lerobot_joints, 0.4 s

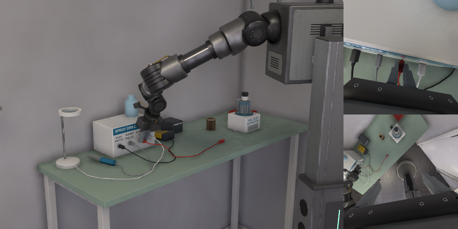R joints 156 -13 -133 82 -27 71 -158, 451 48 631, 0 0 -100, 0 -100 0, 110. L joints 14 63 -34 85 -43 -36 109, 463 590 60, 36 22 -91, 51 -86 -1, 13. Torso joints 932. Camera -1562 911 758, 94 -21 -27, -22 -98 0
{"right_j1.pos": 156.4, "right_j2.pos": -13.2, "right_j3.pos": -133.0, "right_j4.pos": 81.5, "right_j5.pos": -27.5, "right_j6.pos": 71.0, "right_j7.pos": -158.5, "right_grip.pos": 100, "left_j1.pos": 14.2, "left_j2.pos": 62.6, "left_j3.pos": -34.5, "left_j4.pos": 84.5, "left_j5.pos": -43.3, "left_j6.pos": -36.0, "left_j7.pos": 108.8, "left_grip.pos": 12, "t1.pos": 932.3}

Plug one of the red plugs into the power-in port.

{"right_j1.pos": 155.6, "right_j2.pos": -13.9, "right_j3.pos": -133.8, "right_j4.pos": 80.1, "right_j5.pos": -27.3, "right_j6.pos": 71.6, "right_j7.pos": -158.9, "right_grip.pos": 100, "left_j1.pos": 16.0, "left_j2.pos": 61.1, "left_j3.pos": -34.7, "left_j4.pos": 81.1, "left_j5.pos": -41.1, "left_j6.pos": -35.5, "left_j7.pos": 105.4, "left_grip.pos": 0, "t1.pos": 932.2}
